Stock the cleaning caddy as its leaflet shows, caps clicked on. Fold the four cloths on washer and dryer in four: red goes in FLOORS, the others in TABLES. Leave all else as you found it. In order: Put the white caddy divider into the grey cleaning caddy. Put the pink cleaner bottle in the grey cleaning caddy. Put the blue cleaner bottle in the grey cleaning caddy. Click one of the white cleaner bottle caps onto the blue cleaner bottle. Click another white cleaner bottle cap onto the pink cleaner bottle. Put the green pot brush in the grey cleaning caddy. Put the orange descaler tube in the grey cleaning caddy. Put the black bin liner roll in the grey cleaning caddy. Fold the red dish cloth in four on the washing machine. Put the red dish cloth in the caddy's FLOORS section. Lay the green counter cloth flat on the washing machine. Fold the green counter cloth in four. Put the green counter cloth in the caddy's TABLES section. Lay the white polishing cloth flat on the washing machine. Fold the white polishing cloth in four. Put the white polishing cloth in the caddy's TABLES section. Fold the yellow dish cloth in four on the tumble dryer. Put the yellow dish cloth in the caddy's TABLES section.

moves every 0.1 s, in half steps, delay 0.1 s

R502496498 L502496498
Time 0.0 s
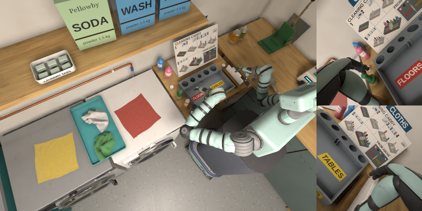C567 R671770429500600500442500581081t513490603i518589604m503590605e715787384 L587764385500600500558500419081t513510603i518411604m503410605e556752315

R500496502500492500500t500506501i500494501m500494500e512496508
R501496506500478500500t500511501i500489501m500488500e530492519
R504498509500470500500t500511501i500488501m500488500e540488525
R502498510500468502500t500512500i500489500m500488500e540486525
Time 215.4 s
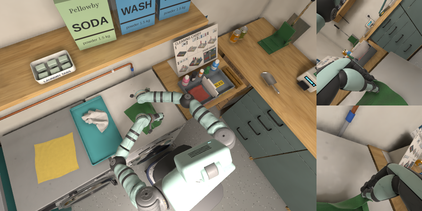C567 R492790394500600500538500592000t511533605i518537604m503542606e556733357 L519789348522597513417525451000t513469607i519459605m502460607e455758269

R527520515 L527522515492500514500
R527520515 L529522515492500514500
R527520513 L529520515492500514500
R527520513 L527520513494500513500
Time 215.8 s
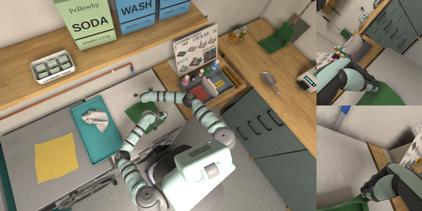C567 R498795397500600500538500592000t511533605i518537604m503542606e561735359 L525795352512599506415513450000t513469607i519459605m502460607e461756277

R525516513 L527518511494500511500
R522514510 L525512513496500509500
R522512510 L523512512497498507500
R520510510 L520510510497498507500
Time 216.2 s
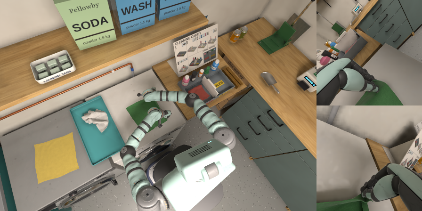C567 R503800401500600500538500592000t511533605i518537604m503542606e565737360 L530800355503600502414503449000t513469607i519459605m502460607e469753283

R513506506 L513506506
hold
L499496496500500500500
hold
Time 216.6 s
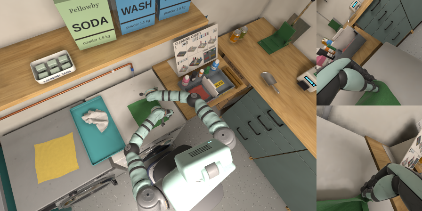C567 R506802403500600500538500592000t511533605i518537604m503542606e567738361 L533802357500600500414500449000t513469607i519459605m502460607e473753285

hold
hold
hold
Rt502507497i499499499m501499498 Lt500485496i498505498m501502498
Rt502496499i501510502m500509500 Lt500498498i499493500m500490500
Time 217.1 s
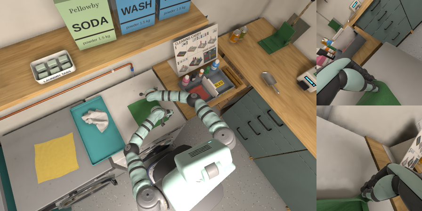C567 R506802403500600500538500592000t511533605i518537604m503542606e567738361 L533802357500600500414500449000t513469607i519459605m502460607e473753285

Rt501486500i501519502m500516500 Lt500511499i500481502m500482499
Rt502484500i501519501m500519500 Lt500515498i500482500m501484499
Ri500517499m500513499 Lt500516498i499484499m501488498
Ri499511499 Lt500508499i499493499m501493499
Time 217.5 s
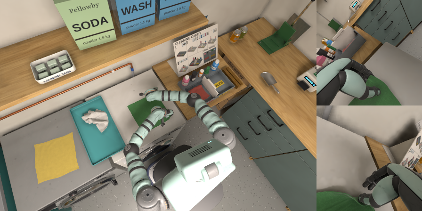C567 R506802403500600500538500592022t513521605i518553606m503558606e567738361 L533802357500600500414500449023t513478605i519442606m503443606e473753285

Rm500502500
hold
Li500501500
hold
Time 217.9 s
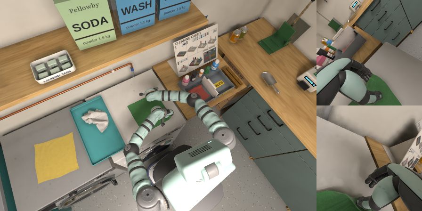C567 R506802403500600500538500592033t513517604i518562605m503562605e567738361 L533802357500600500414500449033t513483605i518438606m504438605e473753285

hold
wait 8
R500486502t500496500i500504500m500504500 L506486499t500503500i500496500m500497500
R499476506t500491500i500509500m500509500 L511476502t500509500i500491500m500491500
R501472506t500492500 L511474502
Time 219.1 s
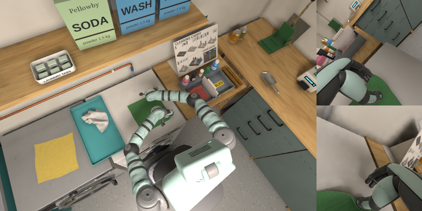C567 R506801403500600500538500592034t513516604i518562605m503563605e567738361 L533801357500600500414500449033t513483605i518438606m504438605e473752286

R501472506 L511474502
R500472508 L513472504
R501472506500498500500 L507472503500498500500
R505472495500490500500e514482511 L481472498500486500500
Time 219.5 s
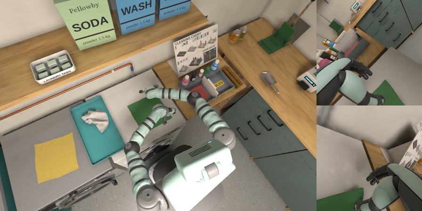C567 R506796405500600500538500592050t513509604i518570605m503571605e567735362 L536796358500600500414500449049t513492605i518430606m504430605e474749288

R511472482502482500500 L454470493502470500500
R511472475502480500500 L443470491502464500500
R511472475500480500500 L443470491500464500500
R512472477500480498500 L443470491500464498500
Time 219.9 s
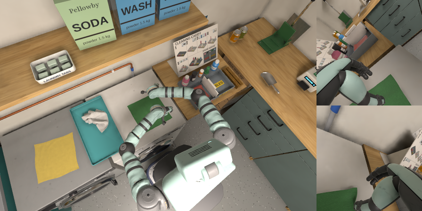C567 R508790403500600501528499596050t513508604i518570605m503571605e574732366 L528790358500600501425500434050t513492605i518430606m504429605e466747285

R512472477500480498500 L444472493502464500500
R512472477500478500500 L444472493502464500500
R512474477500478500500 L444470493500464500500
R512472477502480500500 L443470491500464500500
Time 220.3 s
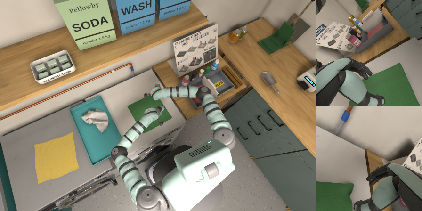C567 R510785398500600501512499599050t513508604i518570605m503571605e582729368 L515784357501600502446502416050t513492605i518430606m504429605e456745280

R512472477502480500500 L446472492500464500500
R510480478500480500500 L452482493500466500500
R508490478500480500500 L458490494500468500500
R506494478500482500500 L460494496500468500500
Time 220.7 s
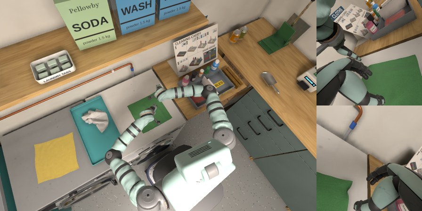C567 R513780394500600502496498600050t513508604i518570605m503571605e588727370 L504779356500600502471502404050t513492605i518430606m504429605e450743276

R506492478498482500500 L463494497500468500500
R506492476498480500500 L463494497500468500500
R506492476500480500500 L462494495500468502500
R506492478500482500500 L462494495500468502500
